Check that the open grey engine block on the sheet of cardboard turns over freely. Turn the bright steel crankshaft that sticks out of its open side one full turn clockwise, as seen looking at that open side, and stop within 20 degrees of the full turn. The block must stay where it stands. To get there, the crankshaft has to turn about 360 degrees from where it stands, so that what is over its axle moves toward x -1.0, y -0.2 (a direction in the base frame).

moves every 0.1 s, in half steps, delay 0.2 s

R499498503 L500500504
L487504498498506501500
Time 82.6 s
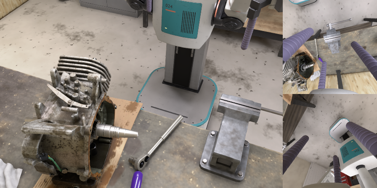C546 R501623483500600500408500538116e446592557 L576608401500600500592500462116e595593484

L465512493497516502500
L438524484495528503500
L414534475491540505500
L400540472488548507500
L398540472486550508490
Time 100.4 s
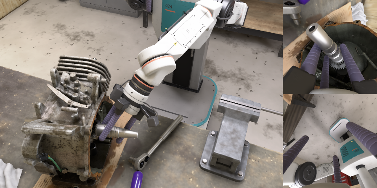C546 R501623483500600500408500538116e446592557 L472661360445571457470434431055e562622469

L502498496462498507500
L502498496462498507500
L502498496461498505500
L502498496459498506500
L502498496459498506500
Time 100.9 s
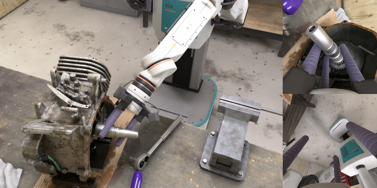C546 R501623483500600500408500538116e446592557 L472660358441549436475414456055e567609477

L502496496459498506500
L502496496458498507500
L502496496456498508500
L502494496456500508500
L501494497456500508500
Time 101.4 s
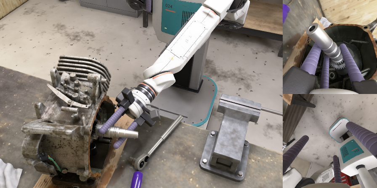C546 R501623483500600500408500538116e446592557 L472658356439517423481402494055e573609473

L502496499460498508500
L502496499468498506500
L501500502479498504512
hold
L503502501497498502500
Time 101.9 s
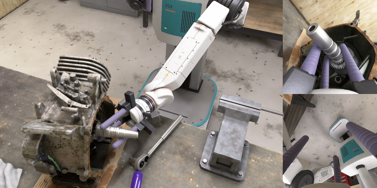C546 R501623483500600500408500538116e446592557 L472656355439486422486405528055e570616469

hold
L502496503498500501500
R502498503
L504498502506500499504
L508504502523498495500
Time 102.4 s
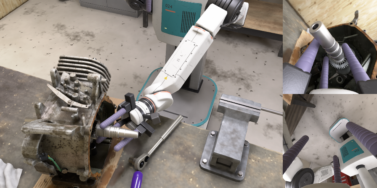C546 R501623483500600500408500538116e446592557 L472657355439483423487406530067e569618468

L509506504536498494500
L504506507545500493500
L503506508549500491500
L503504508547500492500
L502506511544502492500
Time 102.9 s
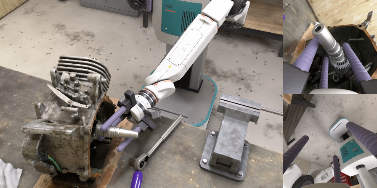C546 R501623483500600500408500538116e446592557 L473659356439509421483402502071e573612471

L504506510542500493500
L504504510541500494500
L502504511540500492500
L504502510540500492500
L502502511540502492500
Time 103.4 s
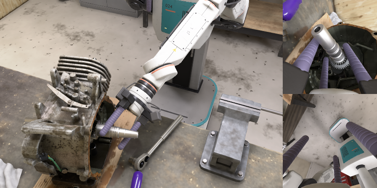C546 R501623483500600500408500538116e446592557 L473660358441543432477410463071e570607476

L501502509537502491500
L501502509534500493500
L501502509530500495495
L501500509526500496500
L501498506523500495500
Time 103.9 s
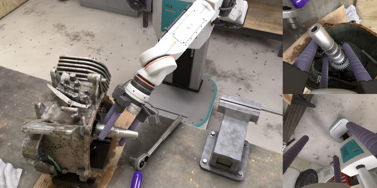C546 R501623483500600500408500538116e446592557 L473661359444565450472427437071e564614474

L501498506514500496478
L503502505500500500500
L504498502494500501500
hold
hold
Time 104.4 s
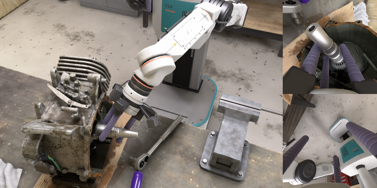C546 R501624483500600500408500538116e446592557 L472661360445574460470438427055e561625468

hold
L503498501488500503500
L502498499476500503500
L502496496468500506500
L502496496464500506500
L503496498464500506500
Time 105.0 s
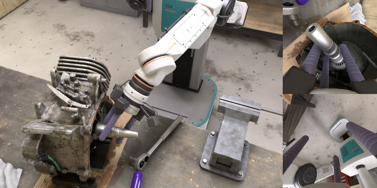C546 R502623483500600500408500538116e446592557 L472661360444569454471432433055e563619471

L503496498462498507500
L503496498459498506500
L503496498459498506500
L503496498459498506500
L503496498458498507500
